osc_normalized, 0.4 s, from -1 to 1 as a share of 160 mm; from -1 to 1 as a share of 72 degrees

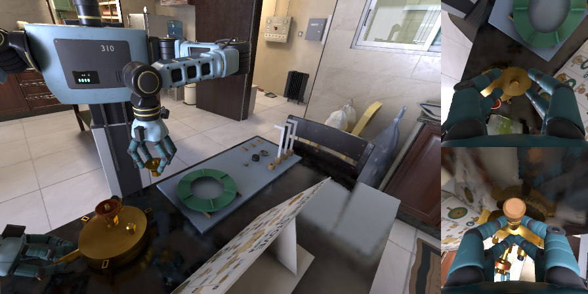R 494 -131 818, -5 78 -63, -88 -33 -34, 14, tips 18 -16 130, 19 15 130, -19 5 130, -19 -5 130. L 415 108 979, -1 1 -100, 63 77 0, 40, tips 19 28 131, 19 -28 131, -19 -27 131, -19 27 131. Base. Camera 892 77 1302, -78 37 -51, 40 92 5

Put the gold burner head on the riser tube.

[0.000, -0.002, 0.000, 0.000, 0.000, 0.000, 1.00, 0.000, 0.000, 0.000, 0.000, 0.000, 0.000, 0.000, 0.000, 0.000, 0.000, 0.000, 0.000, 0.202, -0.541, 0.069, -0.001, 0.005, 0.085, 0.55, 0.000, 0.000, 0.000, 0.000, 0.000, 0.000, 0.000, 0.000, 0.000, 0.000, 0.000, 0.000, 0.000, 0.000, 0.000]
